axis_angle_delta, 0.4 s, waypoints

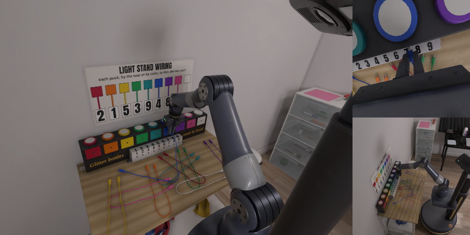R 668 -85 123, 21 1 -98, 1 -100 -1, 12. Base. Camera -84 386 712, 73 -49 -49, -53 -85 5

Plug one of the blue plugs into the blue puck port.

position: 1.1 -0.1 0.1; rotation: -0.15 -0.98 0.16 0.1; gripper: 0.0
base: 0.0 0.0 0.0
